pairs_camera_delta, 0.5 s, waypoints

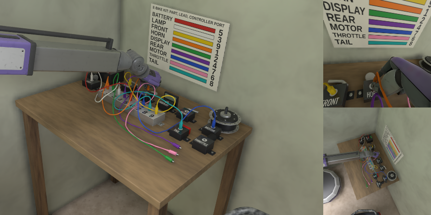R -61 -98 1411, -26 52 81, 94 -7 35, 0, tips 15 39 122, 16 61 122, 7 33 70, -8 29 64, -17 31 56. Base. Camera 663, 9 -87 -48

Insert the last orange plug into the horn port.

position x=-5 y=+6 z=+11 thumb thumb_x=+3 thumb_y=+16 thumb_z=-7 index index_x=+2 index_y=-15 index_z=-4 middle middle_x=+0 middle_y=+0 middle_z=+0 ring ring_x=+0 ring_y=+0 ring_z=-1 little little_x=+0 little_y=+0 little_z=+0 | base forward=+0 left=+0 turn_left=+0.0
